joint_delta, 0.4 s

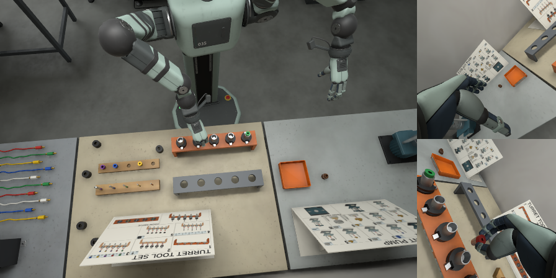R joints 136 18 33 128 32 23 -6, 462 -117 185, 0 0 -100, 98 19 0, 12, tips 13 27 104, 20 52 105, 5 51 105, -8 36 47. L joints 156 -14 -59 124 -56 -11 -15, 430 345 354, 0 0 -100, -100 0 0, 81, tips 13 10 103, 18 -89 104, 3 -89 105, -11 -90 102. Torso joints 759. Base. Camera 785 -162 1087, -33 7 -94, 23 97 0

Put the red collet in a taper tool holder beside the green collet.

R483334608417538441607488t501510497i499494498m500495497r500500500 L500500500500500500501500 B500500500
